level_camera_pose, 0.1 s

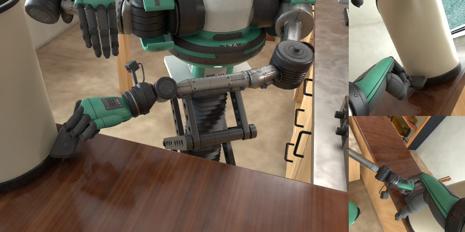R -139 298 663, 0 100 0, 25 0 -97, 96, tips 15 -12 123, 21 106 124, 4 106 125, -13 107 122, -28 104 102. L -221 464 542, -68 72 -15, 57 65 51, 0, tips 21 -42 81, 18 -41 122, 6 -44 75, -10 -40 66, -22 -39 60. Camera 523, 0 61 80, 100 0 0
R465574416500600500525500403096t500500500i500500500m500500500r500500500l500500500 L445616386432572485557565551000t500500500i500500500m500500500r500500500l500500500

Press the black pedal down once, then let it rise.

R465575416 L445612386t500498500i499497501m500500501l500500501
